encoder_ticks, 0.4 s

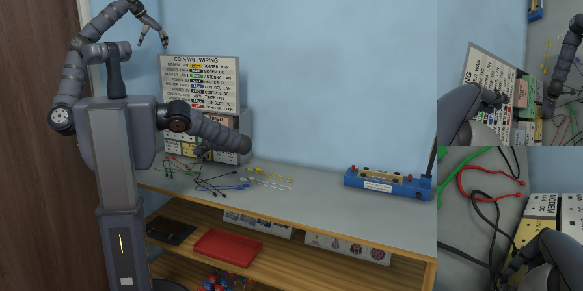R joints 29 55 -53 96 24 -27 -19, 601 -304 803, 61 -35 -71, 50 86 0, 0, tips 12 38 124, 16 58 125, 7 45 63, -10 43 56, -22 42 51. L joints 143 -3 -85 42 -47 96 156, 422 -93 1451, 15 16 -97, -13 98 15, 96, tips 15 12 123, 21 -106 124, 4 -106 125, -13 -107 122, -28 -104 102. Torso joints 702. Base. Camera -1350 -373 1599, 94 -1 -35, -2 -100 -3
2383,2669,1443,3138,2321,1746,1837,0,12,38,124,16,58,125,7,45,63,-10,43,56,-22,42,51,3671,2009,1082,2529,1516,3144,3826,96,15,12,123,21,-106,124,4,-106,125,-13,-107,122,-28,-104,102,702,0,0,2048

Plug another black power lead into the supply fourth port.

2364,2670,1457,3159,2297,1732,1853,0,16,50,120,18,45,121,7,45,63,-11,42,56,-22,42,51,3671,2009,1081,2528,1516,3144,3826,96,15,12,123,21,-106,124,4,-106,125,-13,-107,122,-28,-104,102,702,0,0,2048
